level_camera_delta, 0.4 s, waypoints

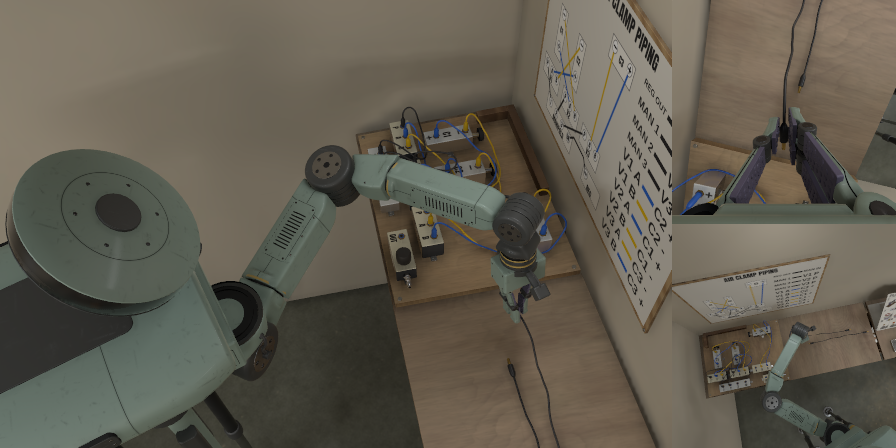R 209 1193 664, 6 99 -13, -92 0 -39, 11. Base. Camera 1326, -10 80 60, 99 12 0

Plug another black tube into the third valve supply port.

R454448607465448478489 B500500500
